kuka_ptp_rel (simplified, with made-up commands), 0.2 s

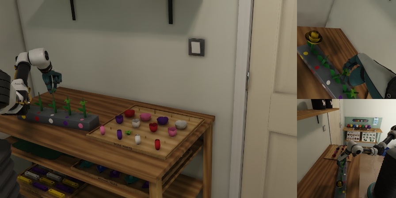R joints 58 -15 56 -17 -77 12, 698 -102 175, 0 0 -100, 100 -6 0, 9, tips 14 33 124, 24 57 125, 6 57 125, -10 41 60, -21 41 54. Torso joints 380. Base. Camera -790 -646 693, 93 4 -37, 2 -100 -5

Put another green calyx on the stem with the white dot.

PTP_REL {A1 -0.35, A2 -0.06, A3 -0.23, A4 -0.13, A5 0.56, A6 0.13}
GRIP(0.0)
